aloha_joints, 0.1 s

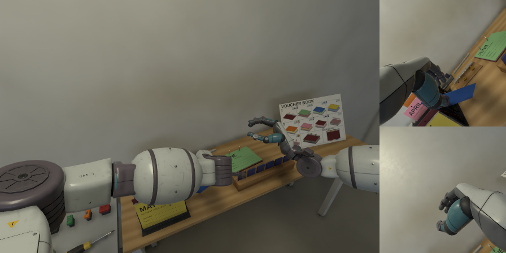R joints 16 82 -30 111 -83 -42 -132, 661 -442 355, 71 71 4, 64 -66 39, 33, tips 21 31 153, 34 85 155, 9 85 154. L joints 108 9 -111 104 33 -79 88, 678 -178 219, 32 19 -93, -91 33 -25, 41, tips 22 -27 153, 33 -88 154, 9 -88 154. Torso joints 534. Base. Camera 187 51 822, 77 -32 -55, -45 -89 -10
[1.882, 0.153, -1.942, 1.821, 0.575, -1.386, 1.533, 0.34, 0.022, -0.027, 0.153, 0.033, -0.088, 0.154, 0.009, -0.088, 0.154, 0.282, 1.438, -0.528, 1.946, -1.453, -0.737, -2.299, 0.28, 0.021, 0.031, 0.153, 0.034, 0.085, 0.155, 0.009, 0.085, 0.154, 0.534, 0.000, 0.000, 0.000]

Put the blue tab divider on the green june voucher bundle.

[1.863, 0.149, -1.967, 1.797, 0.542, -1.361, 1.548, 0.28, 0.022, -0.031, 0.153, 0.033, -0.084, 0.154, 0.009, -0.083, 0.154, 0.281, 1.444, -0.525, 1.951, -1.448, -0.741, -2.301, 0.28, 0.021, 0.031, 0.153, 0.034, 0.085, 0.155, 0.009, 0.085, 0.154, 0.533, 0.000, 0.000, 0.000]
